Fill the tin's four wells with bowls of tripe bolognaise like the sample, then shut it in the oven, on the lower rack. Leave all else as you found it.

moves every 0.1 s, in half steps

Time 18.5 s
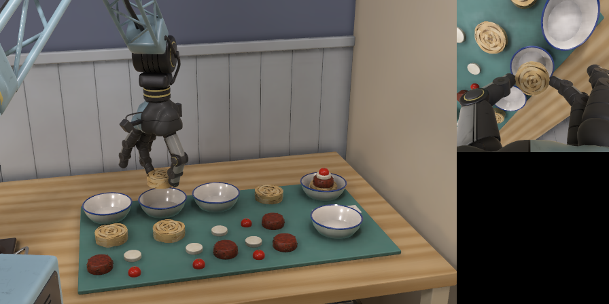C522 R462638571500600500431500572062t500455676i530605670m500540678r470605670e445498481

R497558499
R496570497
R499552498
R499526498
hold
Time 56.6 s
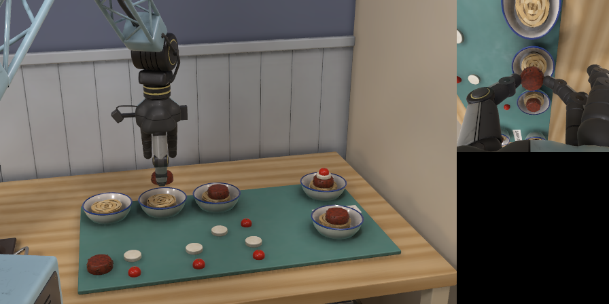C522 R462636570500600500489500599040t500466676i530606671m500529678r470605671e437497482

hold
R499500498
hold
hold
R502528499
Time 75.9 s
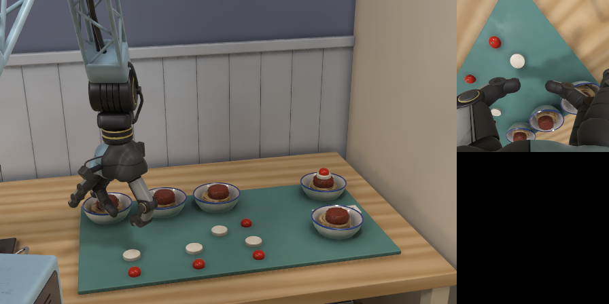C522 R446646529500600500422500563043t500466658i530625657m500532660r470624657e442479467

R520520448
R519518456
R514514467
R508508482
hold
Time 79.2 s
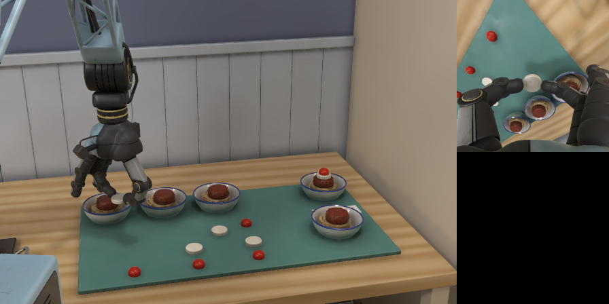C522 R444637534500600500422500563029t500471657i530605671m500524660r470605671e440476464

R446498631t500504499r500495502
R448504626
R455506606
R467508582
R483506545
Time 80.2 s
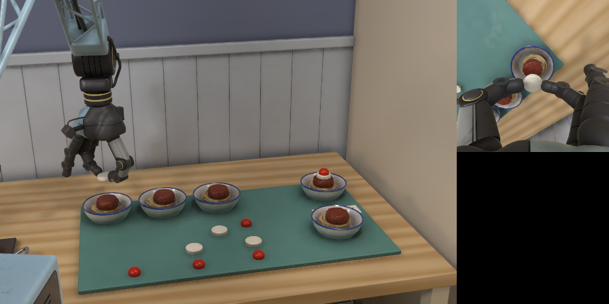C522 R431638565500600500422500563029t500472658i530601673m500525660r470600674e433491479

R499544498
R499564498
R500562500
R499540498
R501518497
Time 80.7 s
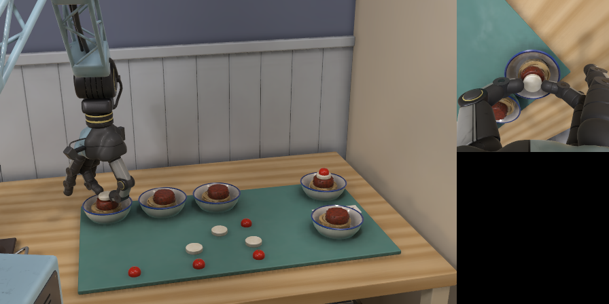C522 R431650565500600500422500563029t500472658i530601673m500525660r470600674e433498483

hold
hold
hold
R500498500t500502499i500499500
Rt500501500m500499500
R500496500t500499500i500501500m500501500
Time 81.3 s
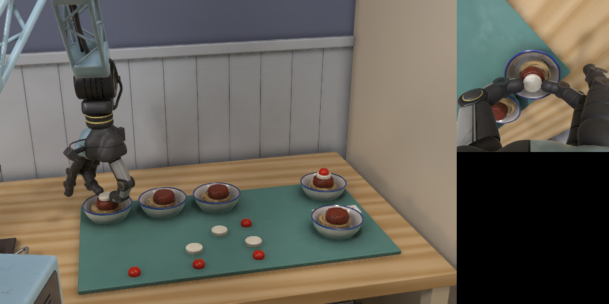C522 R431650564500600500422500563029t500472658i530600674m500525660r470600674e433498483

R500492500i500501500
R506468494t500499500m500501500
R521448484t500498500m500501500
R555448459t500495500i500511493m500505500r500512493
R588466432t500494500i500516490m500506500r500518489
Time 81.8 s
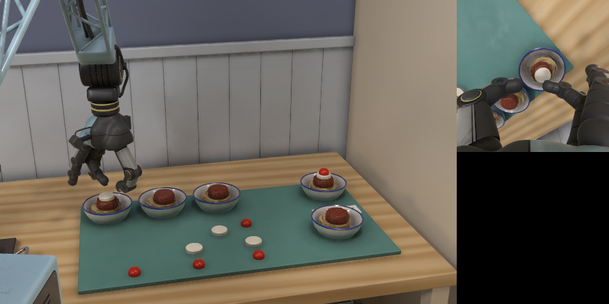C522 R436642561500600500422500563034t500470658i530603672m500527660r470602672e435491479

R608484414i500516489m500505500r500518488
R614492409i500513490m500503500r500513491
R614502409r500508494
R616512412i500505495r500505496
R611528415i500503498
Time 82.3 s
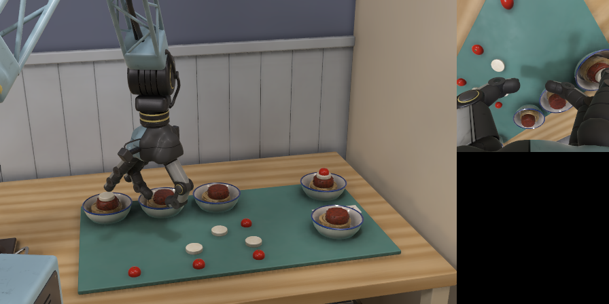C522 R467641537500600501422500563044t500465658i530623658m500532660r470623658e452482466

R602540420
R583544435e550514487
R560538452e536514494
R531522474e518510499
hold
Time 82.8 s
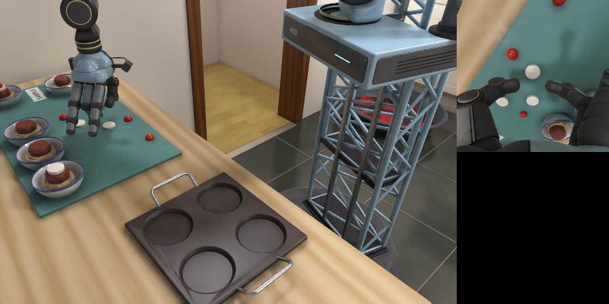C536 R413631477500600500482500402044t500465658i530624657m500532660r470624657e476466491

hold
hold
R500500500
R500518500
R502546498
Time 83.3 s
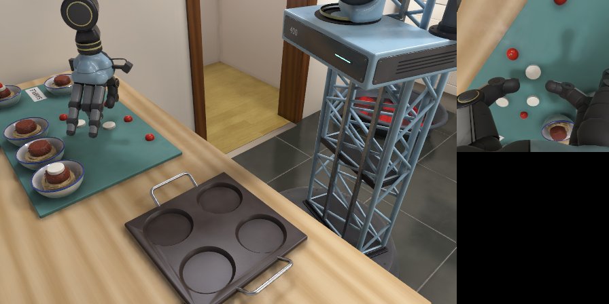C536 R413633477500600500482500402044t500465658i530624657m500532660r470624657e476467490

R502566498
R502564498
R502542498
hold
R502506500
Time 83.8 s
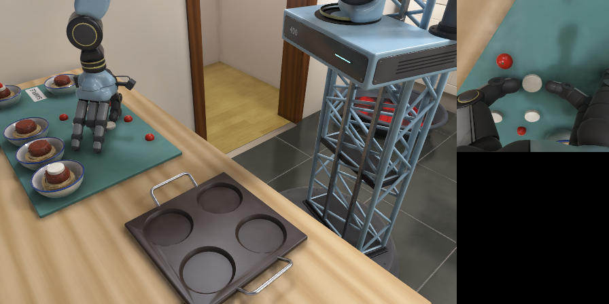C536 R413643477500600500482500402043t500465657i530624657m500532659r470624657e470474489

hold
Rt500500501
Rt500503501m500500502
R502504500t500506501m500496501
R500502500
Rt500505500m500496501
Rm500496500
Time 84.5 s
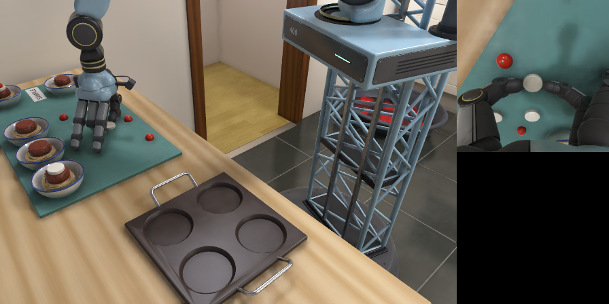C536 R413643477500600500482500402033t500471658i530624657m500527660r470624657e470474489

R502502500t500503500m500496500
Rm500496500
Rt500499500i500499501m500499500r500499501
Rt500500499i500494505m500496499r500494505
Ri500493506r500493506
R502498500t500503499i500492506m500495499r500492506
R500482500i500492506r500492506
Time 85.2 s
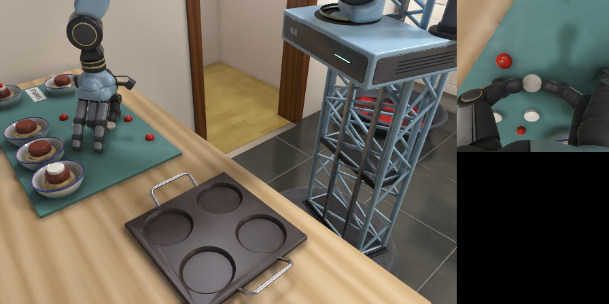C536 R413643477500600500482500402030t500471657i530618662m500524659r470618662e470474489

R498460498i500492506r500492506
R494424492t500504499i500492505r500492505
R488396484i500492505r500492505
R466394460500504500500i500492505m500496498r500492505
R442414432500508498500i500492505m500495498r500492505
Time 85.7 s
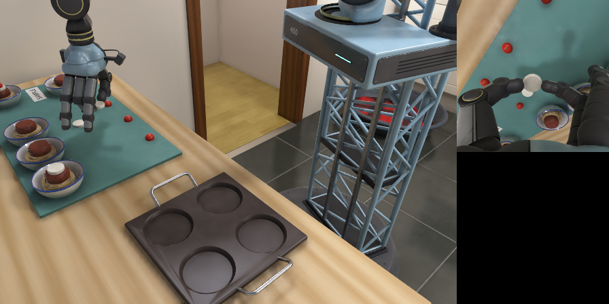C536 R410625473499600500481500402029t500472658i530607670m500525660r470607670e479463489

R422450402500510498500
R412478388500510498500
R410496388500510500500
R412504394500510500500
R426508410500510502500
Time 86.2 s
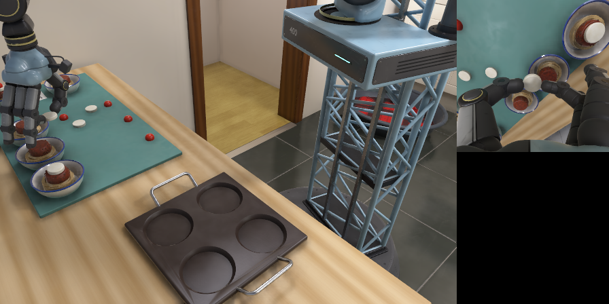C536 R387618445501600500472501404029t500472658i530601673m500524660r470601673e472473474

R444508432500508502500
R470506464
R488502488
hold
hold
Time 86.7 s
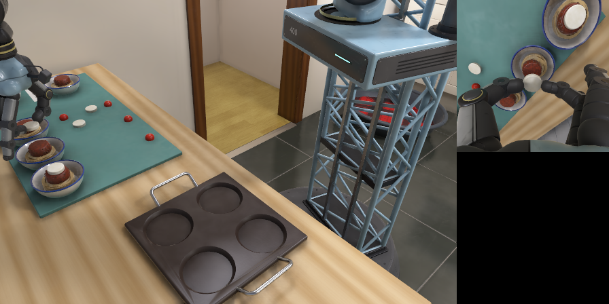C536 R382619438500600500469500405029t500472658i530601674m500524660r470601674e469480468

hold
R502530500
R502558502
R502570502
R500552502
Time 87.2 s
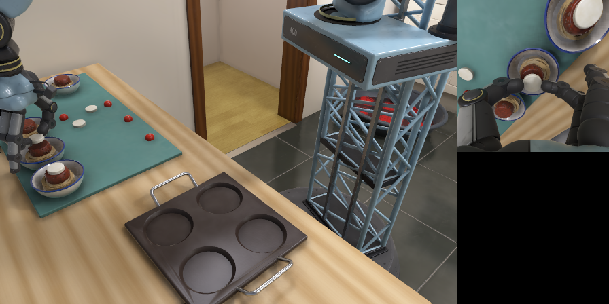C536 R382629438500600500469500405029t500472658i530601674m500524660r470601674e466485467

R502528500
hold
R500500500
hold
hold
Rt500502499m500498499
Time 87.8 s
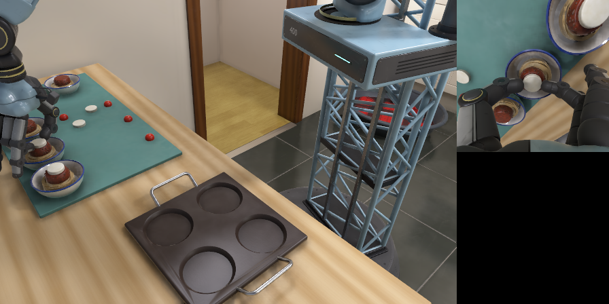C536 R382632438500600500469500405029t500472658i530601674m500524660r470601674e465487467

R500498500t500500499m500499500
R500496500t500499500m500501500
R500492500t500499500
R500472504500498500500t500499500m500501500
R502452512500494500500t500498500m500502500
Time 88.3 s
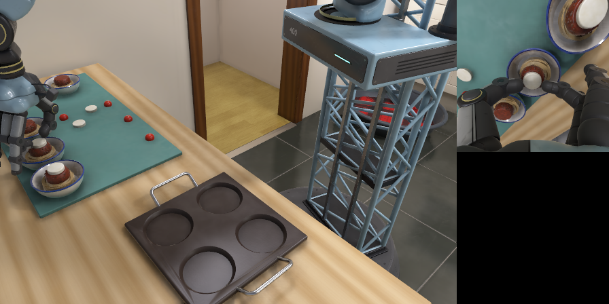C536 R382628439500600500470500405031t500471657i530601674m500526660r470601674e465485467

R508450534500478500500t500495500i500511493m500506500r500511493
R514466558500464500500t500494500i500516490m500506500r500516490
R516480586500454500500i500516489r500516489
R520488602498450498500i500513490r500513490
R522496604500450498500i500508493m500501500r500508493
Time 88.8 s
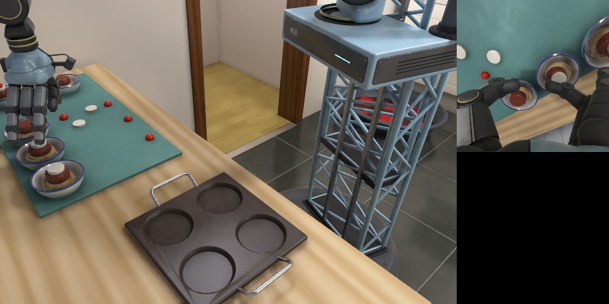C536 R386621457500600500504500400043t500466657i530620661m500532660r470620661e469477481

R520506598500450500500i500506495r500506495
R518516588500452500500t500500501
R518522584500456500500
R516526572500464500500
R512524552500472500500
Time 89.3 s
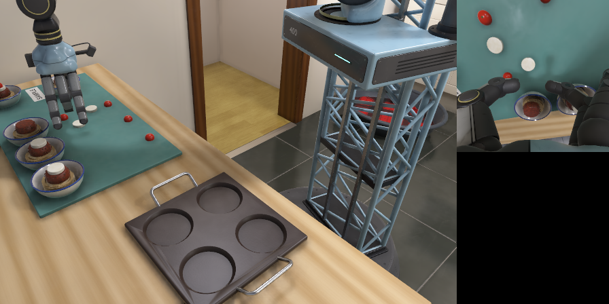C536 R390625476500600500539500408044t500465658i530625657m500532660r470625657e470476499

R508516530500484498500
hold
R500500500500500500500
hold
hold
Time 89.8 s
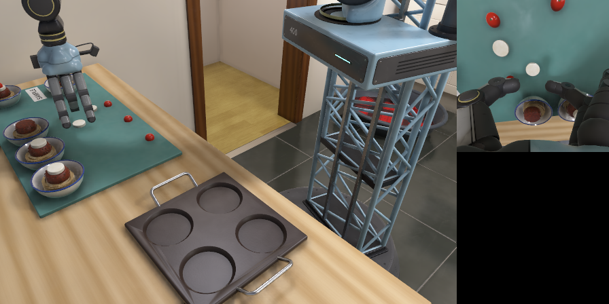C536 R391627480500600500545500411043t500465658i530625657m500532660r470625657e470477503

R500524500
R500548500
R502568500
R500568500
R504558500
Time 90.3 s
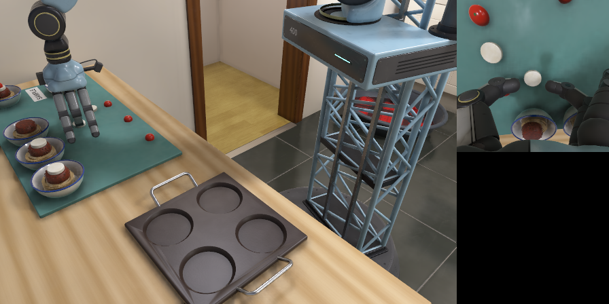C536 R391639480501600500545500411043t500465658i530625657m500532660r470625657e465484502

R500542500
R500520500
R500506500
hold
Rm500501501
hold
Rt500504501m500497501
R500502500t500506501m500496501
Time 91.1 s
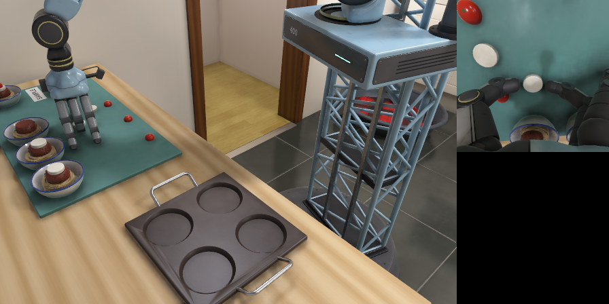C536 R391644480500600500545500411042t500466657i530625657m500532659r470625657e464487501

hold
Rt500504500m500495500
R502502498t500503500m500495500
Rm500495500
Rt500499500m500499500
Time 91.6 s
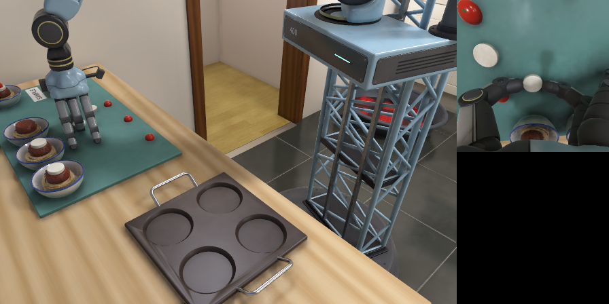C536 R391643480500600500545500411031t500471658i530625657m500526660r470625657e464487501

Rt500500499i500496503m500497499r500496503
Rt500501499i500493506m500497498r500493506
Rt500503499i500493506m500496498r500493506
R498490500i500492506m500496499r500492506
R496474498i500492506r500492506
R492442498i500492506r500492506
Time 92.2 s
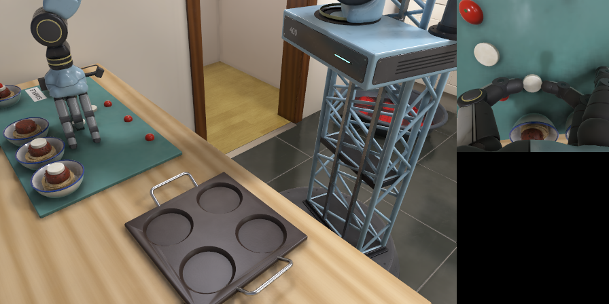C536 R391642480500600500545500411030t500471657i530615665m500525659r470615665e464486502

R490410494t500503499i500492505m500496499r500492505
R482396490500506500500i500492505r500492505
R466408480500518500500r500494504
R452438472500532498500i500494503r500494503
R444468466500546498500
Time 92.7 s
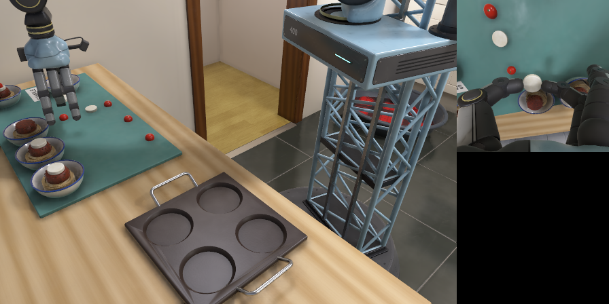C536 R384621476500600500535500406029t500472657i530604672m500525660r470604672e469477499

R440488466502554500500t500503499i500496502
R436498464502556500500i500498501r500498501
R436500462500554500500
R438502464500552500500
R444500470500546500500
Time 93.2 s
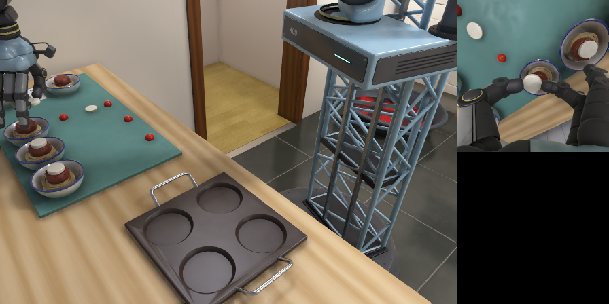C536 R369619467501600500488500401029t500472657i530601673m500525660r470600674e463486487

R454500474500538502500
R470502484500526502500
hold
R498500500
hold
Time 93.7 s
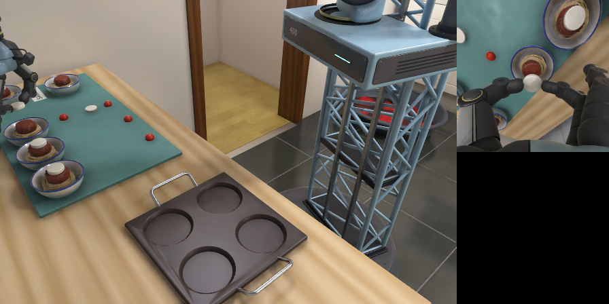C536 R362619463500600500469500405029t500472657i530601673m500525660r470600674e460492482

hold
R500530500
R500558502
R502570502
R500552502
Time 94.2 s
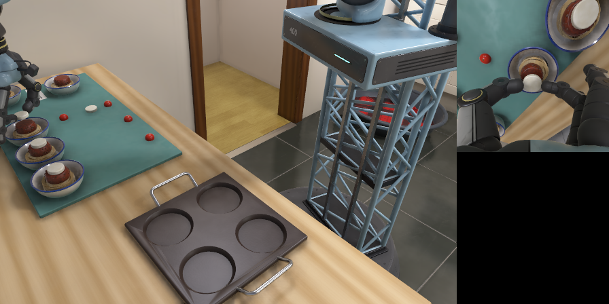C536 R362628464500600500469500405029t500472657i530600673m500525660r470600674e458497482

R502526500
R500510500
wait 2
Rt500502499m500497499
R500498500t500499500m500499500
R500496500m500501500
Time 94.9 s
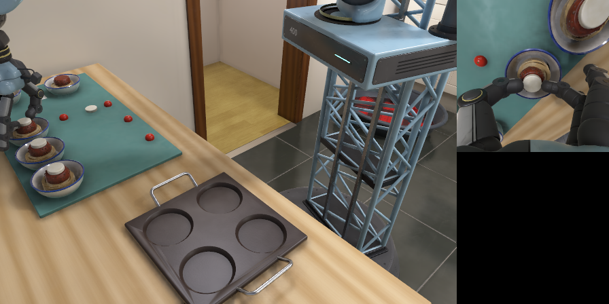C536 R362632464500600500469500405030t500471657i530600673m500525660r470600674e457499482

R502492500t500499500
R506470506t500499500m500501500
R516448518500496500500t500498500i500504498m500503500r500504498
R540444550500486500500t500494500i500514492m500506500r500514492
R568462582500476500500t500495500i500516490m500506500r500518489
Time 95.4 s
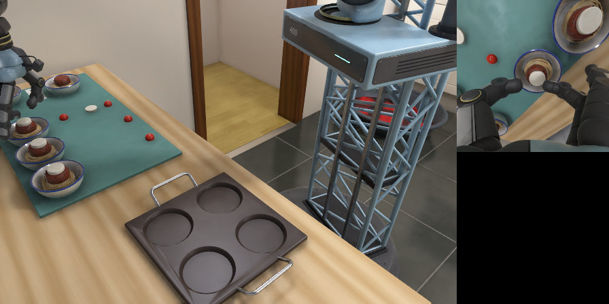C536 R364625466500600500471500404034t500470657i530603672m500527660r470602673e461491486

R586484606500470500500i500516489r500516489
R590498610500468498500i500511491r500511491
R588518606500468498500i500507494
R580534596500470498500i500503497r500505496
R566542580500476498500i500505496
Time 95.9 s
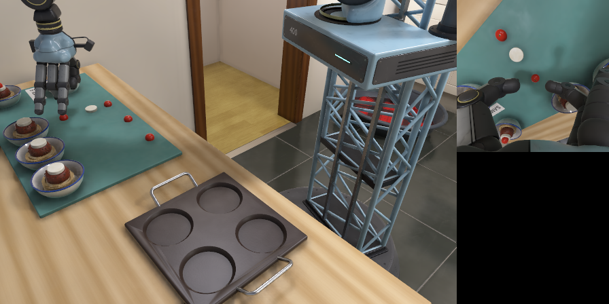C536 R387625494500600500500500400043t500465657i530620661m500532660r470621660e470476504

R548538558500482500500
R526524530
R510510512
hold
hold
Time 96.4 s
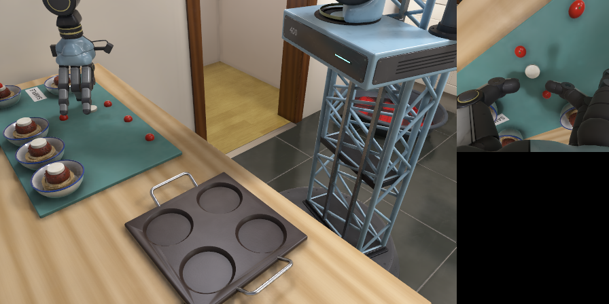C536 R393630502499600500508500400044t500465657i530625657m500532660r470625657e472476510

R500520500
R500540500
R500558500
R500558500
R502546500500500500500
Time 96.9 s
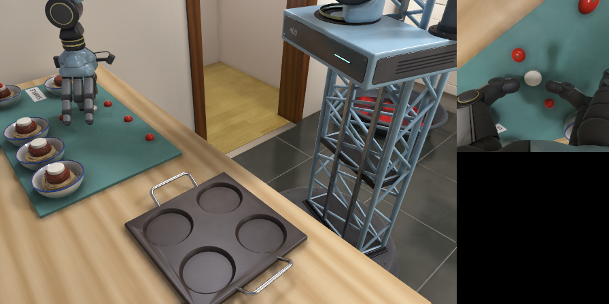C536 R393640502500600500508500400044t500465657i530625657m500532660r470625657e468482510

R500532498
R498516500
hold
Rt500500501m500501501
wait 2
R502502500t500504501m500498501
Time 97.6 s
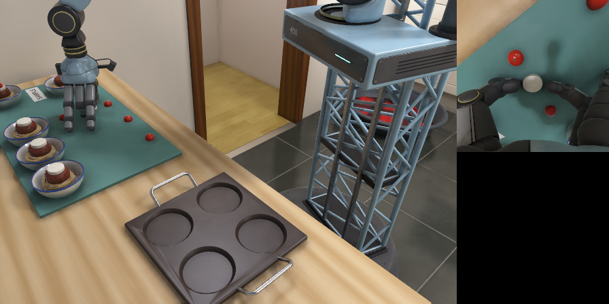C536 R393644502500600500508500400043t500466657i530625657m500532659r470625657e466485510

Rt500506501m500496501
hold
R500502500t500504500m500496500
Rt500503500m500496500
Rm500496500
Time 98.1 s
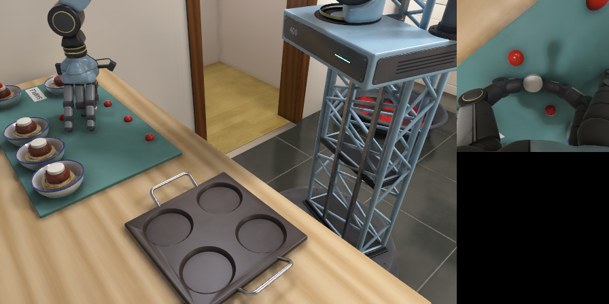C536 R393643502500600500508500400032t500471658i530625657m500527660r470625657e466485510

Rt500498500m500500501
Rt500500499i500498502m500498499r500498502
Rt500501499i500493506m500496498r500493506
R502498502m500497499
R500482504t500503500i500492506m500496499r500492506
R498460506i500492506r500492506
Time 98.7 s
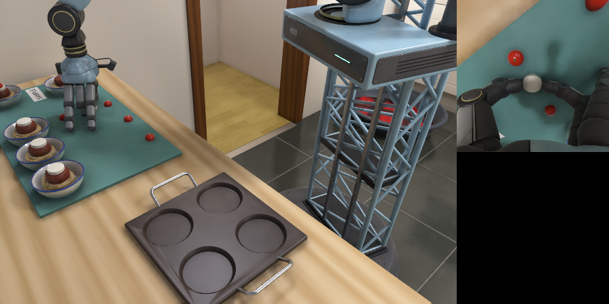C536 R393643502500600500508500400030t500471657i530618663m500525659r470618663e467484510

R492426506i500492506r500492506
R486400512t500503499i500492505m500496499r500492505
R464394536500506500500i500492505r500492505
R442410564500512498500i500494504r500494504
R418446590500518498500i500493504r500494503
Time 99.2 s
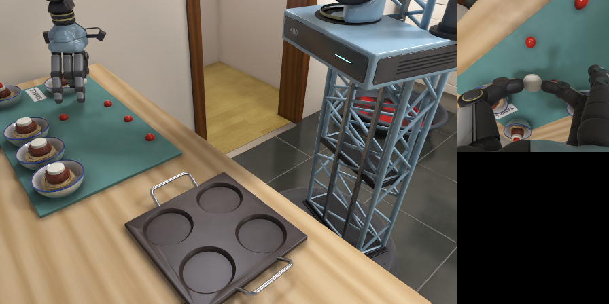C536 R388623507499600500505500400029t500472658i530607670m500525659r470607670e473475514

R406478600500522498500
R402498604500524500500t500503499i500497501m500496499
R408506600500524500500i500498501r500498501
R424508584500520502500
R440510564502514502500
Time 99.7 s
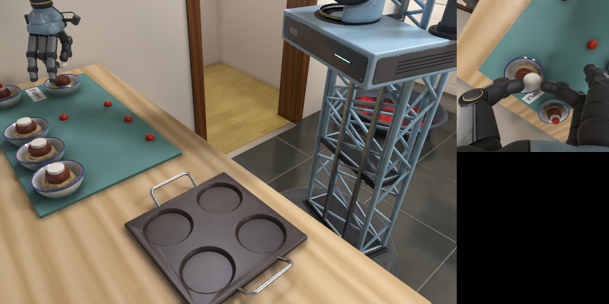C536 R366618531501600499486500401027t500473657i530601673m500523659r470601673e464494522

R466506536502508502500m500496499
Rt500503499
hold
hold
hold
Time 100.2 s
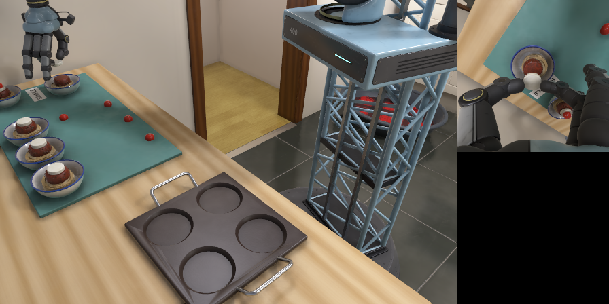C536 R360619537500600500482500402026t500473658i530600674m500523660r470600674e463499523

R502532500
R504558498
R504570498
R502552498t500503499m500495498
R502528500
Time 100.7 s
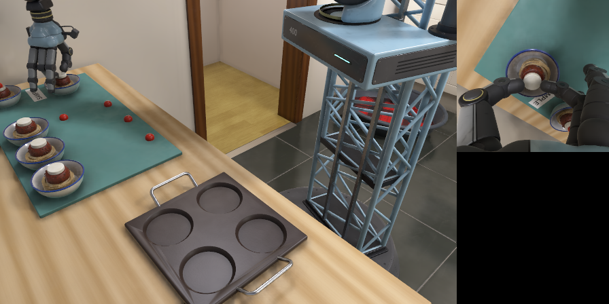C536 R360629537501600500482500402026t500473658i530600674m500523660r470600674e460505523

hold
hold
R502504500
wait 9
R500502500m500496499
R500500500t500501500m500499500
Rt500499500m500501500
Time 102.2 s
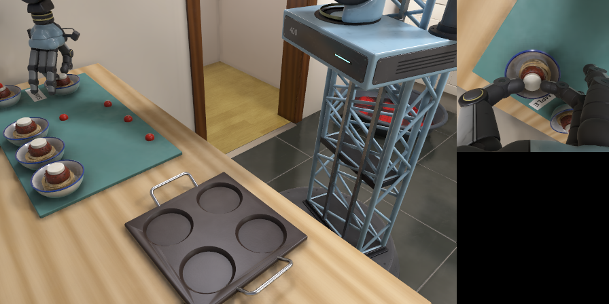C536 R360631537500600500482500402026t500473658i530600674m500523659r470600674e460506523

R502494498
R510470494t500498500m500501500
R522446486t500498500i500502499m500502500r500502499
R550444468t500495500i500513492m500506500r500513493
R580466450t500493500i500516490m500508501r500516490
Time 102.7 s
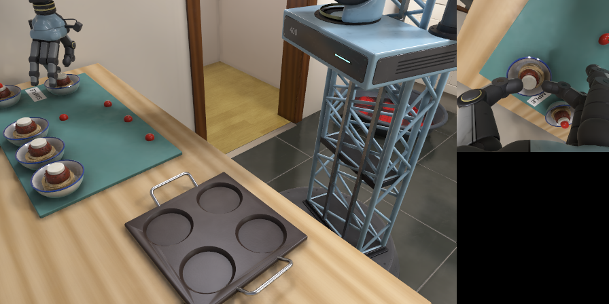C536 R365623534500600500482500402031t500471658i530604672m500525659r470605672e464495522

R602486434i500516489m500507501r500515489
R616494426t500497500i500512491r500511491
R620512424i500508493r500509493
R616532426i500505495
R598546436i500503497r500503498
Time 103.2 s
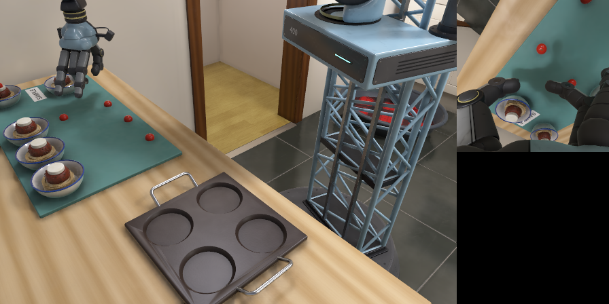C536 R395626515499600500482500402043t500465657i530623658m500532660r470624658e475473515

R576548452
R548534472
R522516488r500501499
Rr500502498
R500500500
